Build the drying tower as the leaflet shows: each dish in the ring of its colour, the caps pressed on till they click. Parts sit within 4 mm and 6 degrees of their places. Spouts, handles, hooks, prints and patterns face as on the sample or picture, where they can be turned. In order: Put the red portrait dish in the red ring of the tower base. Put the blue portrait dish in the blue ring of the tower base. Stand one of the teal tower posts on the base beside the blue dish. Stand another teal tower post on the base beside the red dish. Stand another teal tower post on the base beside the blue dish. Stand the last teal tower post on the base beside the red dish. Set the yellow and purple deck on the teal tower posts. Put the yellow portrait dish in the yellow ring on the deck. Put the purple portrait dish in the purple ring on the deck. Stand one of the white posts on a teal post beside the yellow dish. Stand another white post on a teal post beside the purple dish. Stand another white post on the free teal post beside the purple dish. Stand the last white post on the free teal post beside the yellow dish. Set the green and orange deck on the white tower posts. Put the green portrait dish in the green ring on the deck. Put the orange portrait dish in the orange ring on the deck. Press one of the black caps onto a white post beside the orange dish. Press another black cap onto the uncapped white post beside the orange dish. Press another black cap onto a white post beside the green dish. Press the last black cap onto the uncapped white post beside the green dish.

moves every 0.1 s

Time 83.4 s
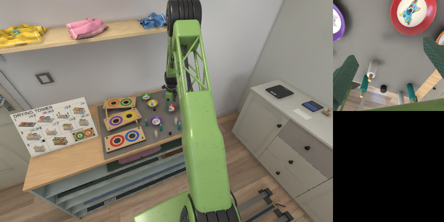C544 R513704472501600499546501589104e519541414

R499531538501492501500
R499529532501494500500
R499522520501496500500
R500514511501498500500
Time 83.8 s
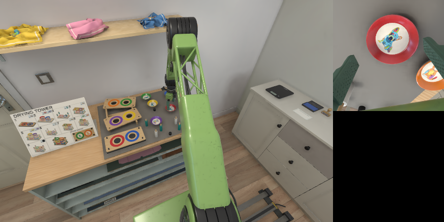C544 R512717485500600499538501593104e519557423

R500506505
R500502501
hold
hold
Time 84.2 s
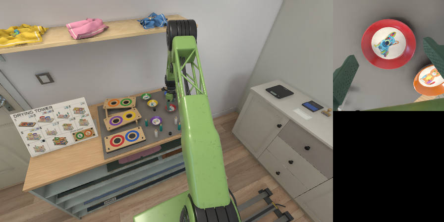C544 R512719487500600500537500593104e519558424

hold
R500504500
R501509500
R501515500
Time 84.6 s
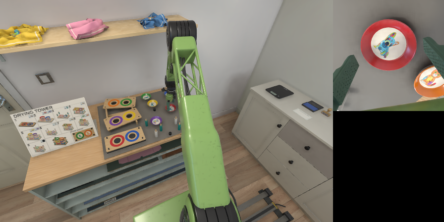C544 R513721487500600500537500593104e519560425

R500516500
R500514500
R500511500
hold
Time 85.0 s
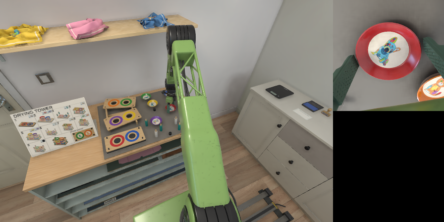C544 R513727487500600500537500593104e519565427

hold
R500499500500500500480
hold
hold
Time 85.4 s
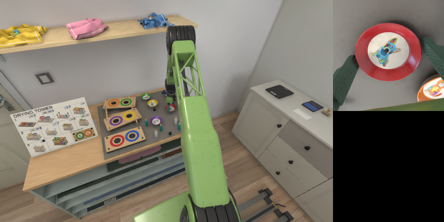C544 R513727487500600500537500593097e519565427

R500500500
hold
hold
hold
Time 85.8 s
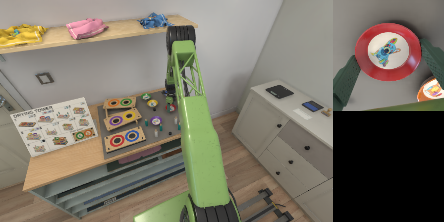C544 R513727487500600500537500593091e519565427

R500499500500500500490
R500497500
R500493500
R499486500
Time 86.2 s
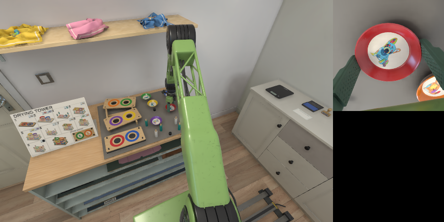C544 R513725487500600500537500593091e519564427

R498475498
R495465494500499500500
R487459488500498500500
R479460482500498500500
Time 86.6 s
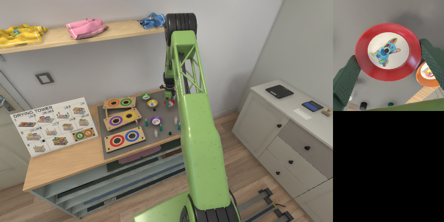C544 R508709483500600500536500593091e518552420

R471469475500497500500
R467479470500496500500
R463488468499496500500
R462495466499496500500
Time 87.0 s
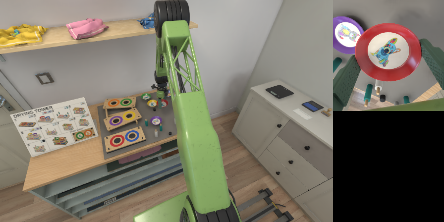C544 R495701471500600500531500595091e508540411

R462499466500496500500
R462501465500496500500
R461501466499496500500
R461502466499496500500
